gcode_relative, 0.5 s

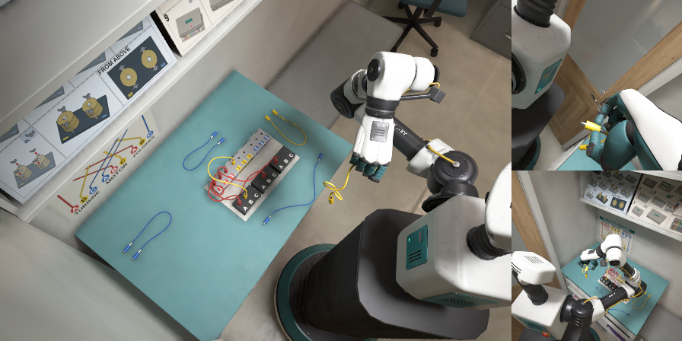R 223 -131 525, -5 13 -99, -4 99 14, 2, tips 18 33 107, 19 57 109, 7 44 67, -10 42 59, -22 41 54. Base. Camera 442 261 1272, 4 -41 -91, -98 -20 5

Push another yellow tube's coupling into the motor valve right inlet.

G91 G1 X0.2 Y0.9 Z0.0 A0.0 B0.0 C0.0 S0.0
